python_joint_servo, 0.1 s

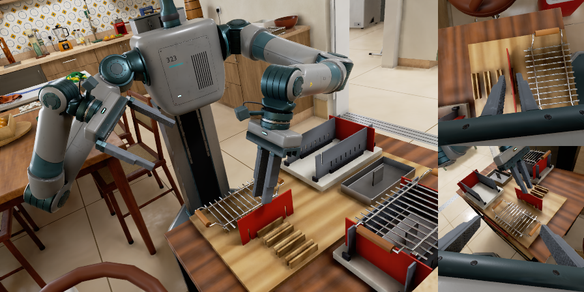R joints 28 48 10 142 -85 94 29, 451 -237 1011, 40 66 -63, 62 -70 -34, 128. L joints 76 12 -68 84 80 -87 -18, 651 -81 883, 2 -35 -93, -100 -7 0, 24. Torso joints 616. Camera 1137 -343 1332, -82 31 -48, 45 87 -20
right.servo_j([0.483, 0.841, 0.175, 2.478, -1.488, 1.639, 0.500])
right.gripper.move(0.128)
left.servo_j([1.323, 0.209, -1.188, 1.471, 1.397, -1.517, -0.318])
left.gripper.move(0.024)
torso.move(0.616)

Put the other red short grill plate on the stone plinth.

left.servo_j([1.318, 0.210, -1.190, 1.470, 1.393, -1.513, -0.319])
